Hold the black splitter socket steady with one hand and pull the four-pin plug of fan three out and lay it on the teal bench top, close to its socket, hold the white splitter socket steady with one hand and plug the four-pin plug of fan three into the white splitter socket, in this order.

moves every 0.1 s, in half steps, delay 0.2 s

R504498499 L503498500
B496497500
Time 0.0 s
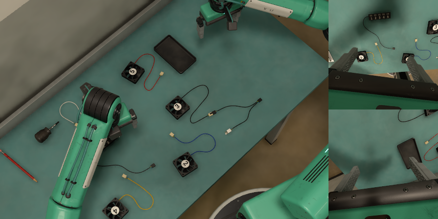C568 R528826447499600500410500456110e616798429 L453819357501600499590500544110e423803279

R502498499 B486490500
B473482500
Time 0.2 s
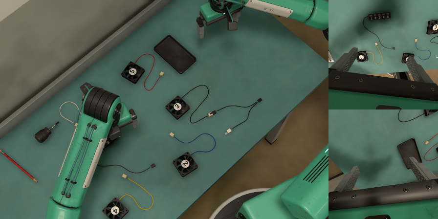C568 R528826447500600500410500456110e616798429 L453819358501600499590499544110e423803279

L512490492 B462475499
B456471499
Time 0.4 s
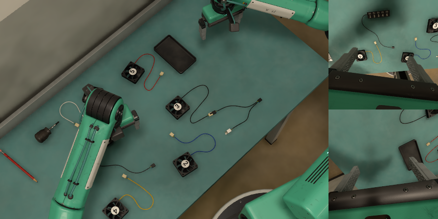C568 R531827445500600500410500456110e618798428 L456820356502600499590499544110e426803278

B455470499
B460473499
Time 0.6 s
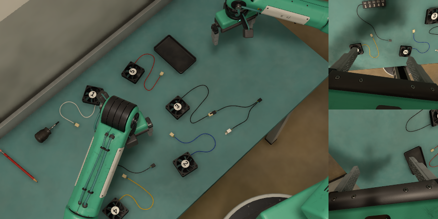C568 R542826439500600500410500456110e627798423 L466819350501600499590499544110e434803273

B469479500
B482488500
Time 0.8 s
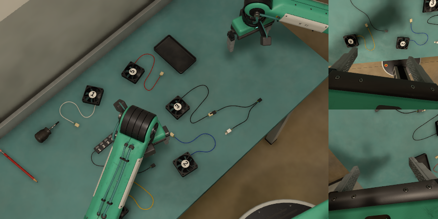C568 R553826434499600500410500456110e637798417 L477819344501600499590500544110e444803267

hold
hold
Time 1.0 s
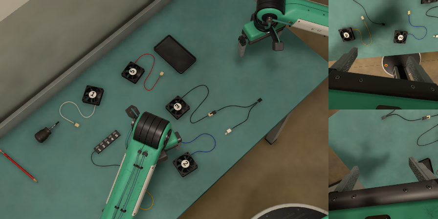C568 R559826430499600500410499456110e644798413 L483819341501600499590500544110e452803263

hold
hold
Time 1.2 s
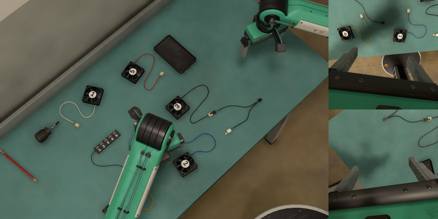C568 R559826430499600500410499456110e646799412 L483819341501600499590500544110e453803263

hold
hold
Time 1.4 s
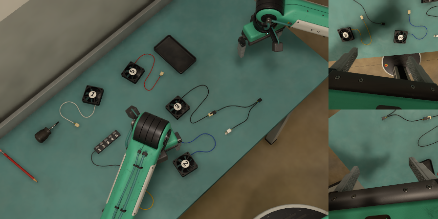C568 R558827430500600500410500456110e646799412 L482820341501600499590499544110e453803263

hold
hold
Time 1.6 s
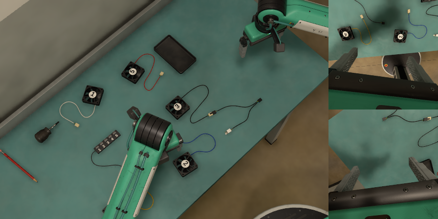C568 R559826430499600500410500456110e646798412 L483819340501600499590499544110e453803262

hold
hold
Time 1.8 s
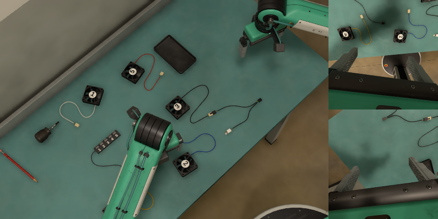C568 R559826430500600500410500456110e646798412 L483819341501600499590499544110e453803262

R499500493500506500487 L507500505503504500489
R491504484500516500473e493490498 L510506515506510498477e503494503
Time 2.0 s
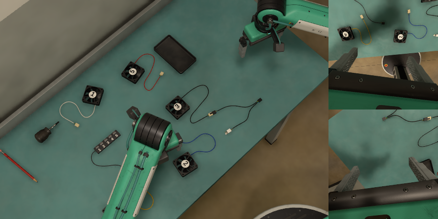C568 R559826430500600500410500456110e646798412 L483819341501600499590499544110e453803262

R481512469498528501500e490476495 L517514530510520497500e501486502
R472516455498542501486e485480495 L523520543517530496489e503492503
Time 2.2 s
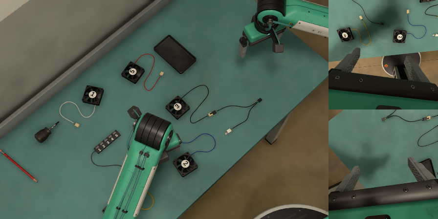C568 R558827429500600500409500459095e646798412 L484820342501600501591499542089e453803262

R465524443496556501500e476500494 L531530555523540493500
R461528439496566501486 L534536565529550491488
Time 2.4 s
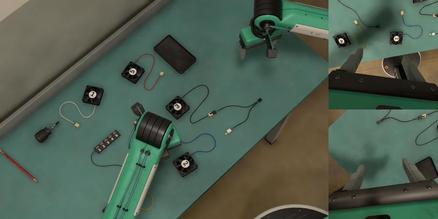C568 R555828426499600500404499471073e645796411 L485822345503600505594495534078e453802262

R458534438496572501500 L538540570532556488500
R459534440497574503487 L539540567533558490488
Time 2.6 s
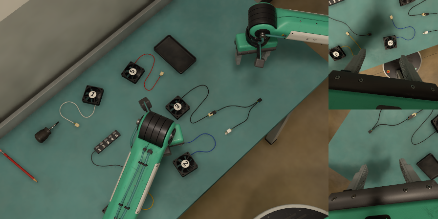C568 R551831419499600498400499493060e643795411 L488825352508599513598490518066e453802263

R459538440497576503500 L542542564535560489500
R459542443495574504487 L543544563535562489489
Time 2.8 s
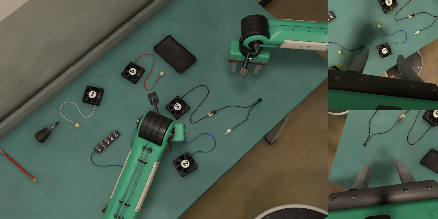C568 R546835413498600497402498520046e639797410 L492830359516596522599485495054e453806264

R459548446494574502500 L543548563535562489500
R463552450496572501500 L542550562535560489493
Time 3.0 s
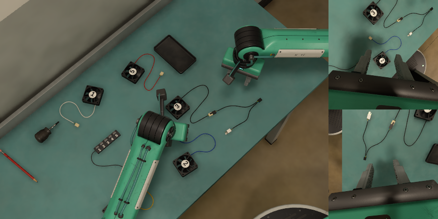C568 R541839407496600497411498546033e636798409 L496834366526592530594483471042e453810266

R465556456497562503500 L544552557535558489500e507548533
R469558463497550503500 L545554553535558489500e510546539
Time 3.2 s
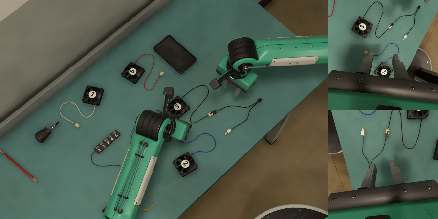C568 R537845401495600496427499568030e633801408 L501840373537587534584484449034e453814268

R476556475498534501500 L544554546529550491500
R483554483498520501500 L544556539525542492500
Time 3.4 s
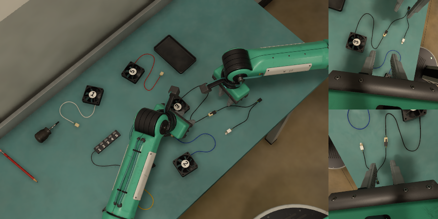C568 R533851397493600496444499583030e629804408 L505846379548580535571488430034e454819271

R489544491500510500500 L539552530519532494500
R494534500 L534544521513520497500
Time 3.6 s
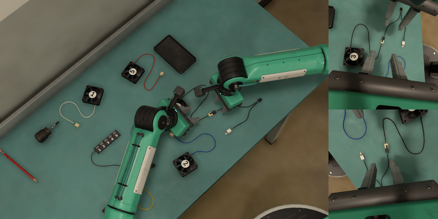C568 R530858394493600496453500588030e627807407 L509852384557575534557494418034e455824276

R498522501 L529536512507510499500
R500514500 L524528506503504500500
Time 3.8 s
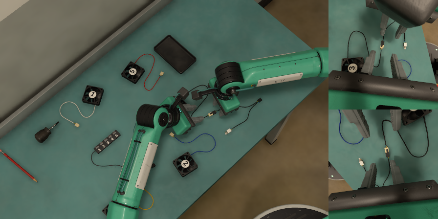C568 R529862394493600496456500590030e625810406 L513858387562572532547498412034e457829279

L515518503
R502500499 L508510501
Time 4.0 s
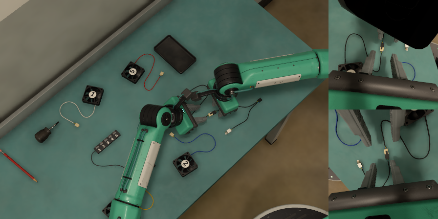C568 R528865394493600496456500590030e625811406 L516861388563571531545500411034e458832281

L504504499
hold
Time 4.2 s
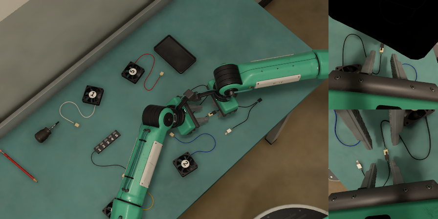C568 R528865394493600496456500590030e625812406 L517863388563571532545500411034e458833282

hold
hold
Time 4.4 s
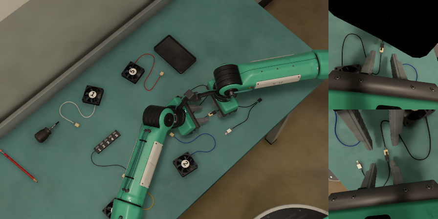C568 R528866394493600496456500590030e625812406 L517864388563571532545500411034e458834282

hold
R504496499 L504496499
R507496499 L506496498
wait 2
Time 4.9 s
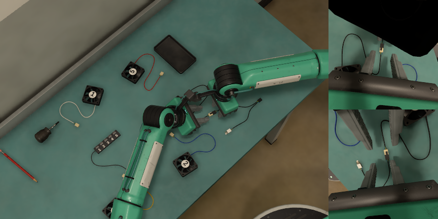C568 R529865394493600496456500590030e625812406 L517864388563571532545500411034e458834282

hold
R500512506498500501497 L511506507500500500497
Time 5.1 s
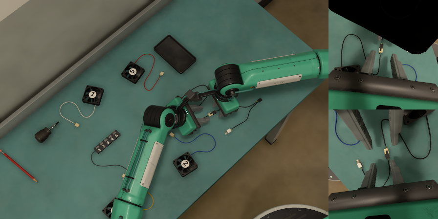C568 R529865394493600496456500590030e625812406 L518863388563571532545500411034e458834282

R498528513498498501494 L519516513
R498538513 L526528518500500500496
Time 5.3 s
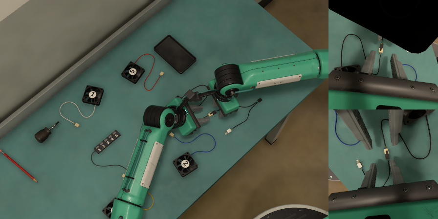C568 R529865394493600496456500590030e625812406 L518864388563571532545500411034e458834282

R499536508501498502497 L527534516502498499493
R500526503 L523532512
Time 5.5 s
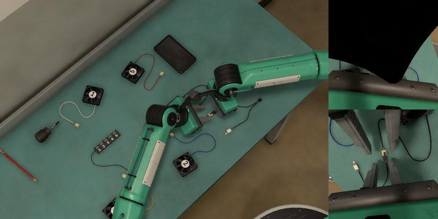C568 R528869396492600496455500589024e625813406 L520866390563571531545500410028e459835284

R500516500 L516526507500500500497e506508513
L510516505
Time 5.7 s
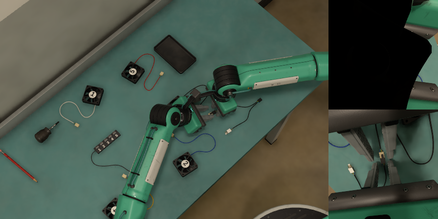C568 R528873397492600496454500589021e625816406 L523870392564570532545500411024e460837285

L505510503
hold
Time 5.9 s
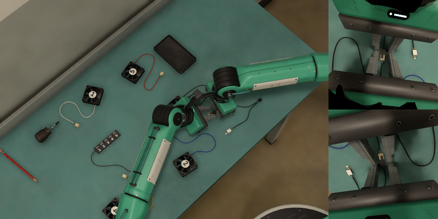C568 R528875397492600496454500589021e625817406 L524873393564570532545500411021e461838287

L504500499
R503498500500500500479 L504498499500500500479
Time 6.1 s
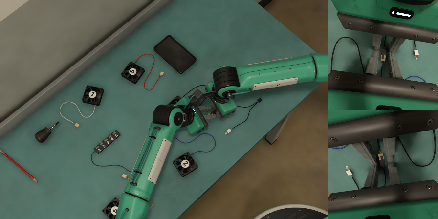C568 R528875397492600496454500589021e625817406 L524874393564570532545500411021e461838287

hold
hold
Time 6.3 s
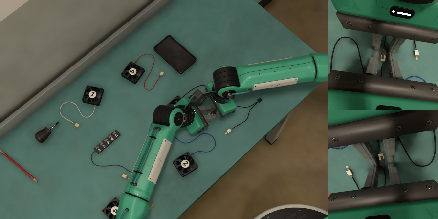C568 R528875397492600496454500589021e625817406 L524874393564570532545500411011e461838287

hold
hold
